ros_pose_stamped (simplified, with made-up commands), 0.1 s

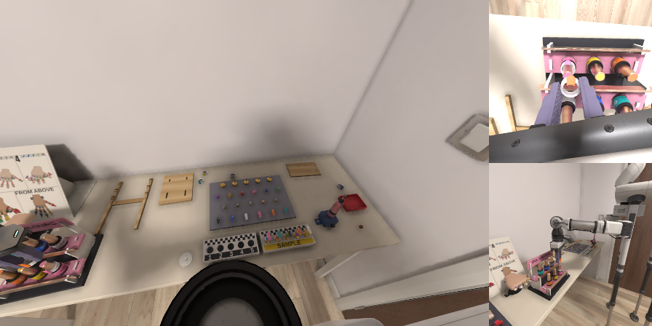R 473 527 145, 0 -1 -100, -28 96 -1, 25. Base. Head -10 45. Camera 250 -14 631, 70 -12 -71, -17 -98 0
pose: {position: {x: 0.4728, y: 0.5275, z: 0.1454}, orientation: {x: 0.139, y: -0.990, z: 0.005, w: 0.002}}
gripper: {position: 0.0255}
base: {forward: 0.0000, left: 0.0000, turn_left: 0.000}
head: {pan: -0.175, tilt: 0.784}

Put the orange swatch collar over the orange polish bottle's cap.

pose: {position: {x: 0.4683, y: 0.5917, z: 0.1421}, orientation: {x: 0.143, y: -0.990, z: -0.003, w: 0.005}}
gripper: {position: 0.0216}
base: {forward: -0.0001, left: 0.0002, turn_left: 0.000}
